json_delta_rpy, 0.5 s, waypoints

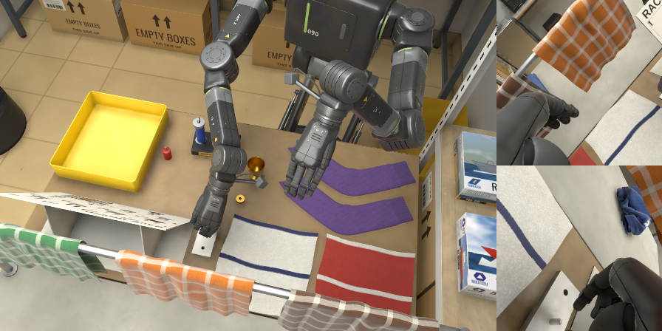R 702 -40 56, 10 -29 -95, 94 34 0, 13, tips 15 27 124, 15 66 125, 6 44 74, -10 40 66, -22 39 60. L 584 157 342, 0 0 -100, -100 0 0, 96, tips 15 12 123, 21 -106 124, 4 -106 125, -13 -107 122, -28 -104 102. Base. Camera 1099 304 1173, -47 -26 -84, -50 87 1

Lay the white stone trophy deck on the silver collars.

{"right": {"position": {"x": -0.3, "y": -2.0, "z": -29.8}, "thumb": {"thumb_x": -0.1, "thumb_y": -0.2, "thumb_z": 0.0}, "index": {"index_x": -0.2, "index_y": 0.8, "index_z": -0.4}, "middle": {"middle_x": -0.1, "middle_y": -0.1, "middle_z": -0.1}, "ring": {"ring_x": 0.0, "ring_y": 0.0, "ring_z": 0.1}, "little": {"little_x": 0.2, "little_y": 0.0, "little_z": 0.1}}, "left": {"position": {"x": 0.1, "y": 0.1, "z": -0.1}, "rotation": {"roll": 0.1, "pitch": 0.0, "yaw": 0.0}}}
